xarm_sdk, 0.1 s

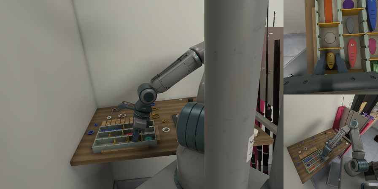R 419 -6 23, 21 29 -93, 82 -57 0, 25. Base. Camera -170 331 485, 77 -53 -35, -60 -79 -12
arm.set_servo_cartesian([418.8, -5.5, 23.1, -180.0, -21.0, 54.9])
arm.set_gripper_position(192)
base.move(0.0, 0.0, 0.0)

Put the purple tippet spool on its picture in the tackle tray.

arm.set_servo_cartesian([418.9, -5.5, 42.0, -180.1, -21.0, 55.0])
